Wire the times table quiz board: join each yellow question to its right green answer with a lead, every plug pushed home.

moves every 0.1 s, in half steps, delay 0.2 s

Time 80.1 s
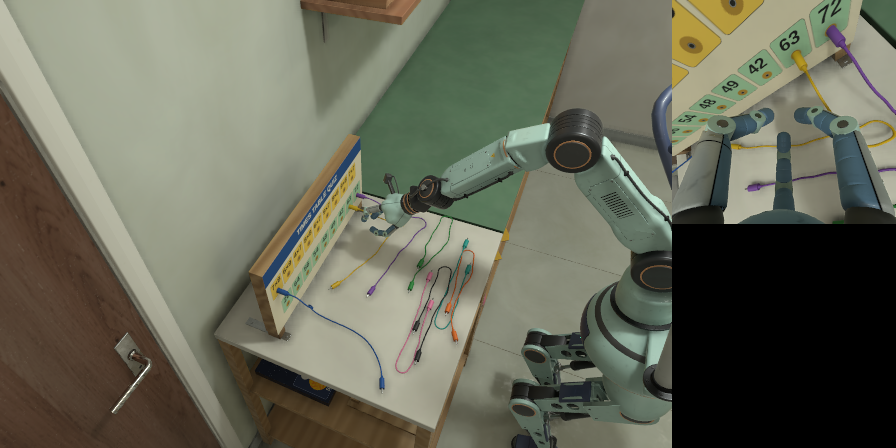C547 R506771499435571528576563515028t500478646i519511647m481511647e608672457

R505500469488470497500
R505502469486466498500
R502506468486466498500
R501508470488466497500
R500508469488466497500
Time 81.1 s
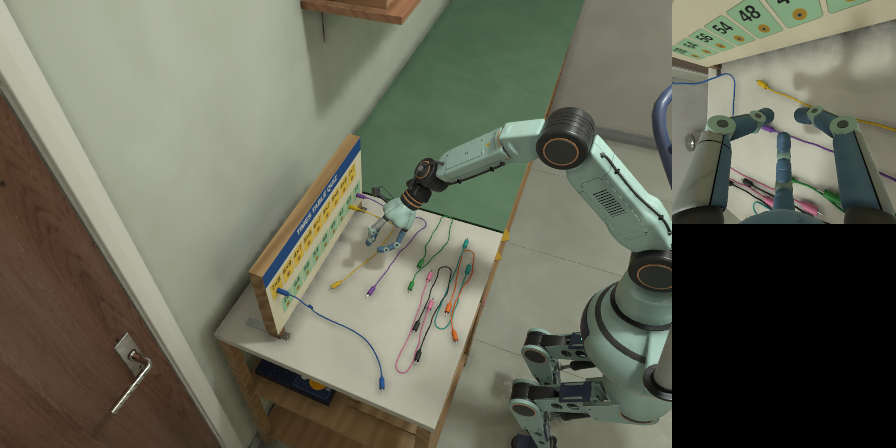C547 R507775481439575473562566543028t500478646i519511647m481511647e607676465

R499508471486466502500
R499508471487466504500
R499508471487466506500
R498520472489470505500
R494532474493476503500
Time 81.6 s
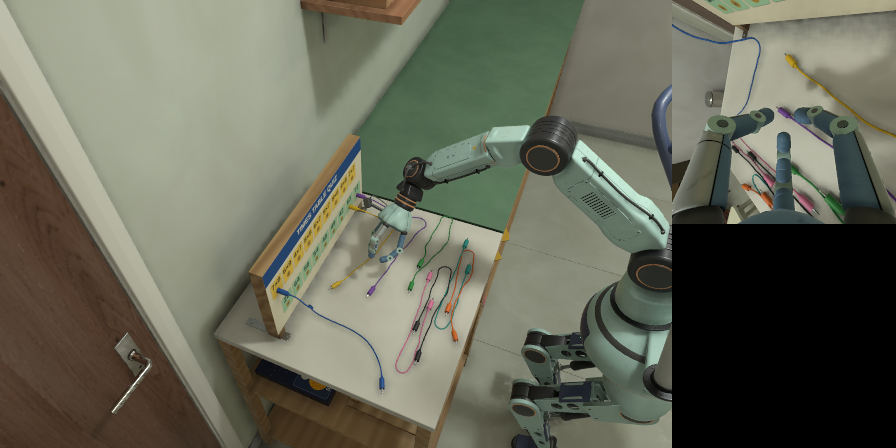C547 R508777472450568446545573552028t500478646i519511647m481511647e602684470

R492536479495486503500
R494532487
R497520495
R499508498
hold
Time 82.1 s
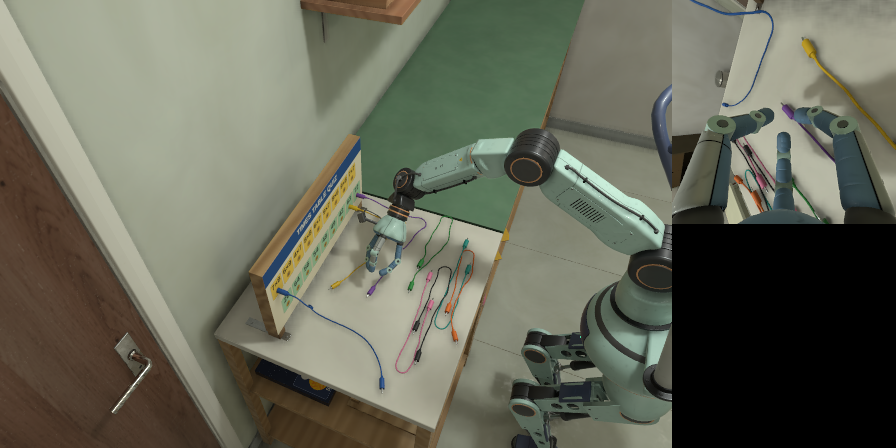C547 R507784466458564436535577554028t500478646i519511647m481511647e596695472

hold
R498504492
R494510483500498500500
R490518474
R490524469500498500500
R491528473
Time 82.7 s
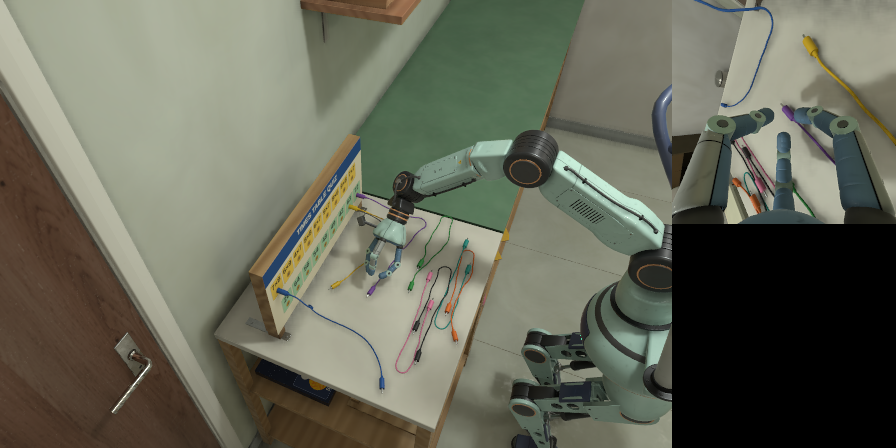C547 R506786464458564436535577554028t500478646i519511647m481511647e595696472

R493530481500498500500
R496524491
R497518495
R499514498
R500512500
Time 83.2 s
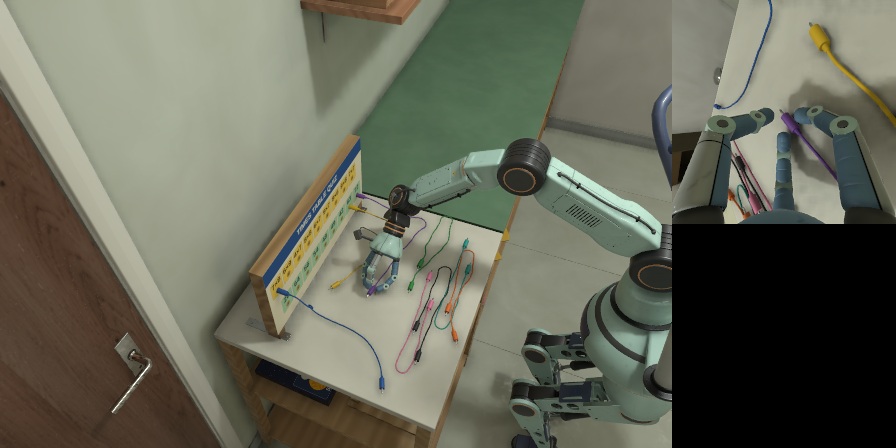C547 R504793459459564435534577554028t500478646i519511647m481511647e592700470

hold
Rm500503500
R499506498i500504501m500504501
Rm500505501
Rt500506500i491498501m509498501
Ri487495496m513495496
Ri489496496m512496496
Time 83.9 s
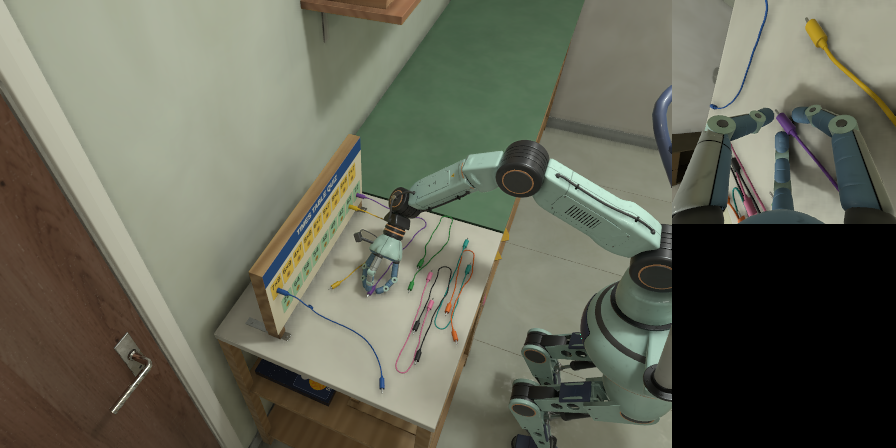C547 R504794459459564435534577555026t500479646i519508646m481508646e591701470

Ri495500498m505501498
Ri495502499
Ri495502500m504503500
Ri496502500
hold
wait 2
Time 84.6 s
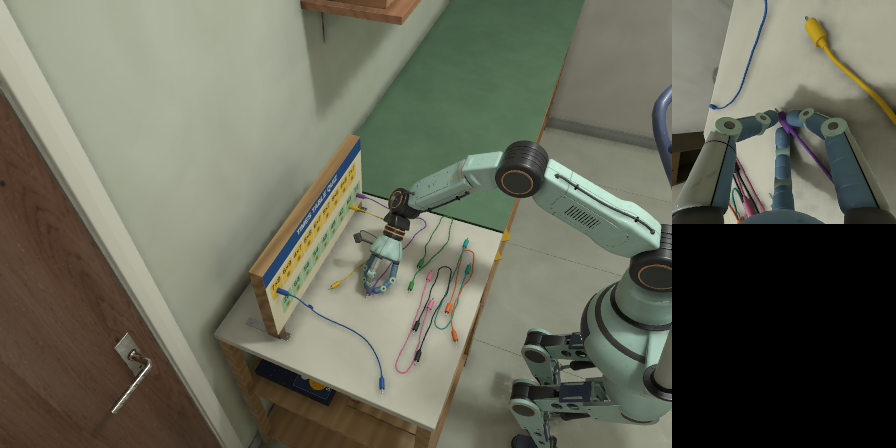C547 R504795458459564435534577554013t500484646i512505646m487505646e591701470

Ri484493490m516493490
hold
Rm516494491
Ri486498493m515498493
hold
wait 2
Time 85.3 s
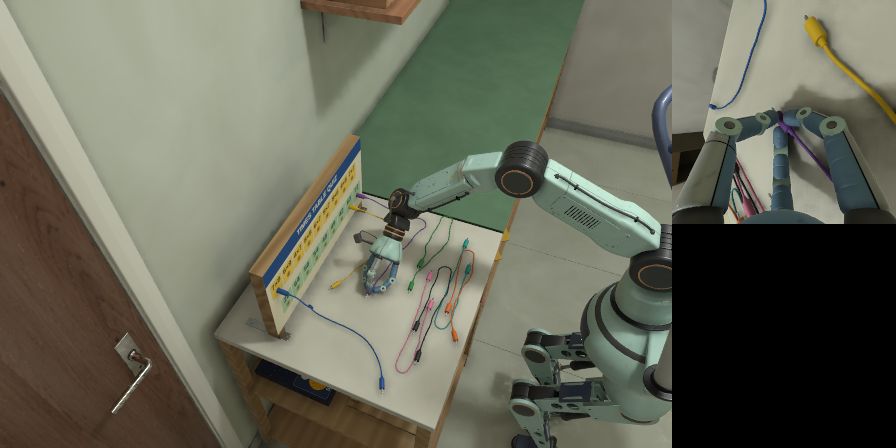C547 R504795458459564435534577554010t500484646i511501644m488502644e591701470

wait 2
R500478500
R500458504499504498500
R502448517496514497500
R505452529492524497500
R505456538490532498500
R506462539489536496500
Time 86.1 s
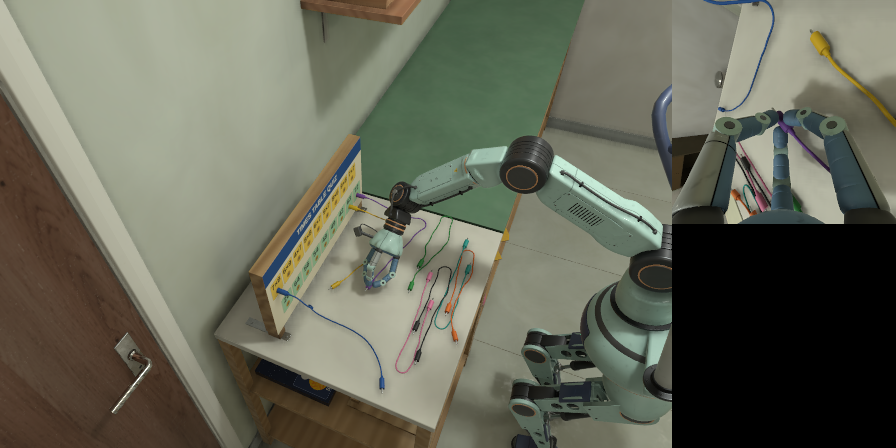C547 R504788460457564436537577552010t500484646i511501644m488502644e593696470

R506464539489536496500
R505466542489538496500
R505466542489538496500
R506466539489536496500
R506466539489536496500
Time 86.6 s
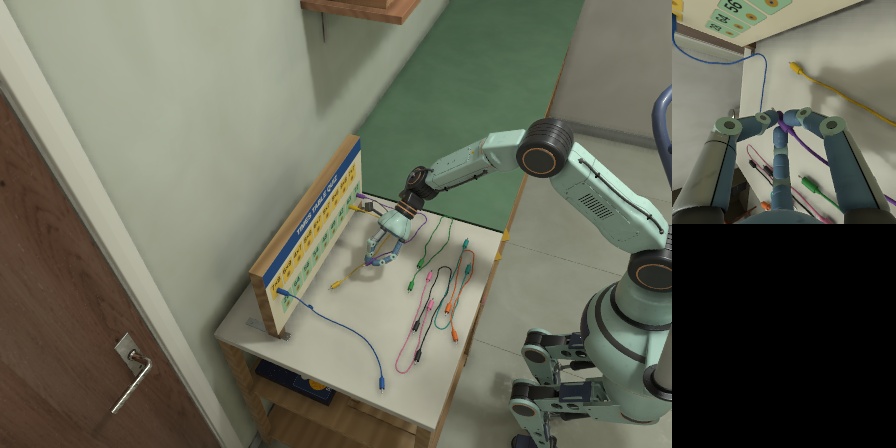C547 R505777471439559448553580529010t500484646i511501644m488502644e601686470

R504466540489536496500
R503466539489536496500
R504466540489538496500
R506464539489538496500
R504464540489536496500
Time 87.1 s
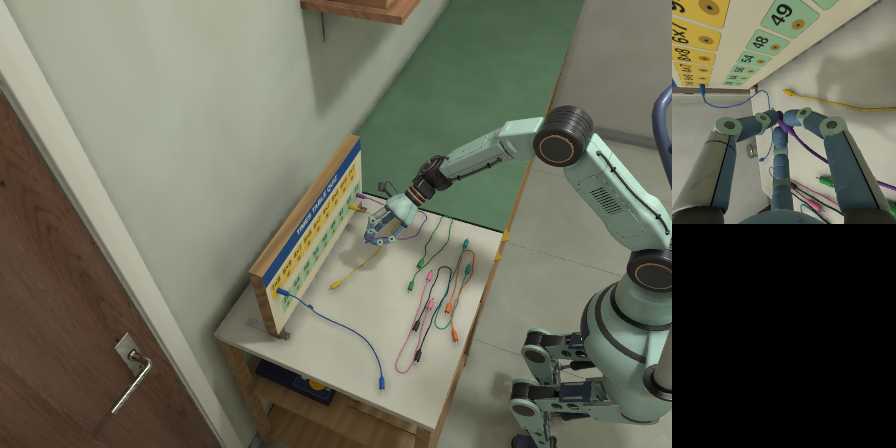C547 R506768482426557465561579500010t500484646i511501644m488502644e608677469

R504466540489536496500
R504466540489538496500
R503464539489538496500
R503464539489536496500
R501466539489536496500
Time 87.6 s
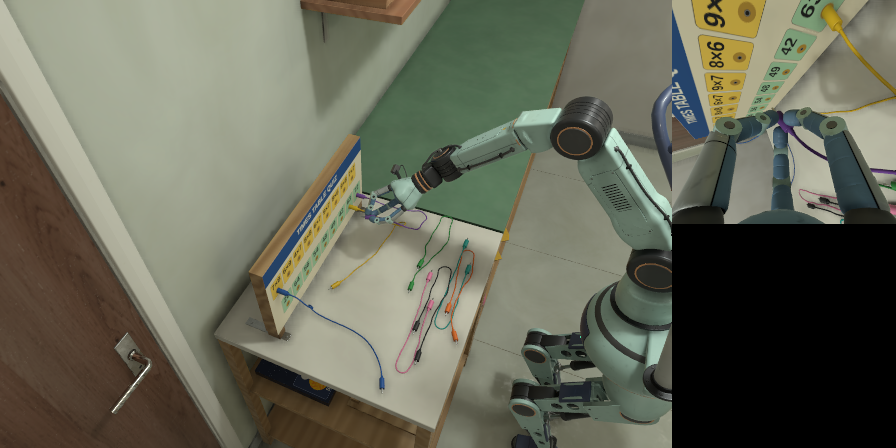C547 R507758494419557486558576470010t500484646i511501644m488502644e615670465

R498468541492536497500
R480484541494528496500
R461500539495518498500
R457510530
R468510517
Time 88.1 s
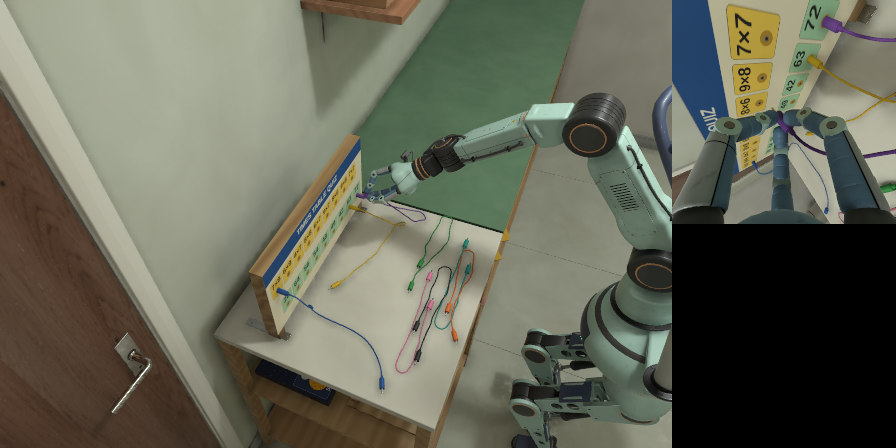C547 R506750506420560506548570447010t500484646i511501644m488502644e617667463

R484506508
hold
hold
hold
hold
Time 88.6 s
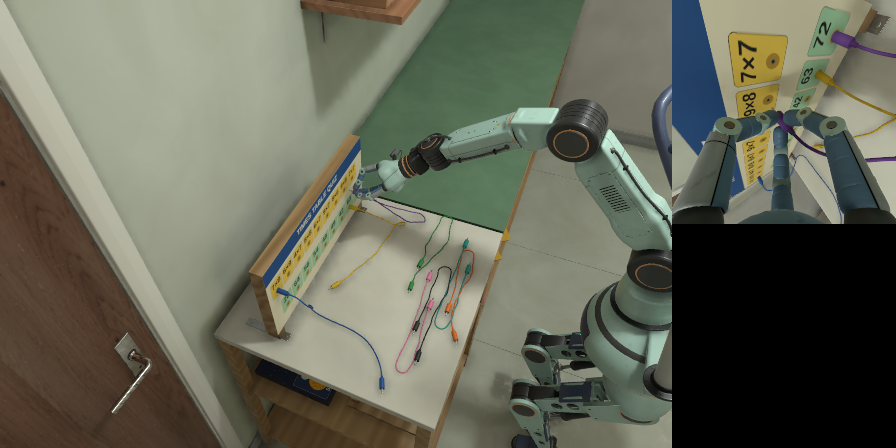C547 R499752510420560509546569444010t500484646i511501644m488502644e612672465

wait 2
R493502503500504500500
R487504506499506498500
R487504504
R488502503
R489502505
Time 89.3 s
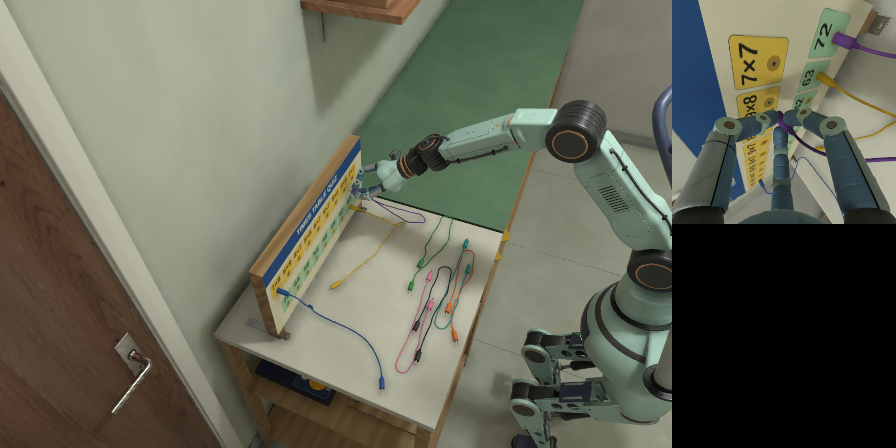C547 R497753511421560510545569443010t500484646i511501644m488502644e611673465

R491500504
R491498504
R489500505
R487500506
R487500506
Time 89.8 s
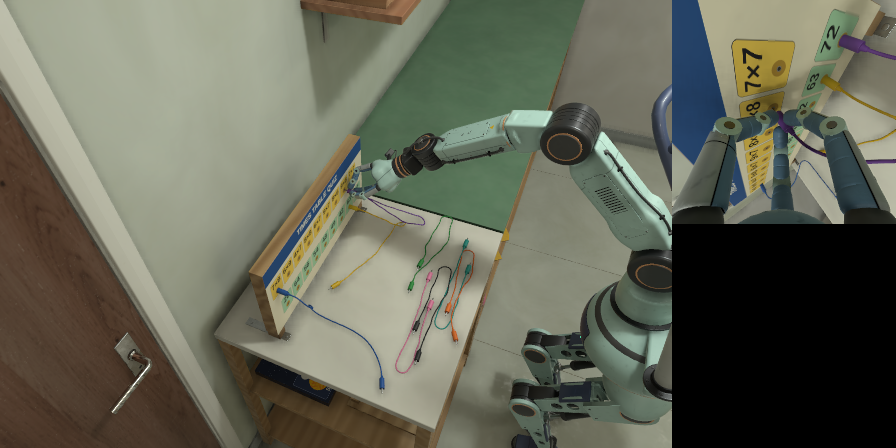C547 R494753512421560510545569443010t500484646i511501644m488502644e610675466

hold
hold
hold
Rt500497500i507504499m493504499
hold
Ri508504499m492504499
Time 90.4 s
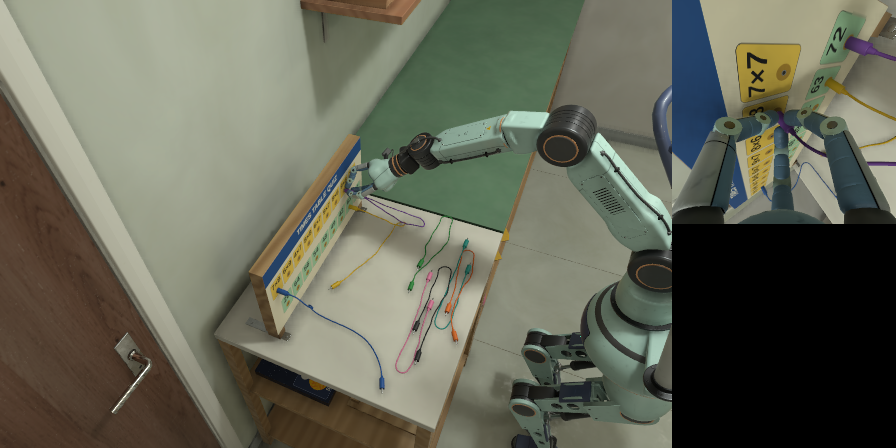C547 R493753513421561510545569443010t500484646i511502644m489502644e608676467

Rt500497501i508504500m492504500
Rt500496501i503502500m497502500
Rt500495502i500500501m500500501
Rt500494502
hold
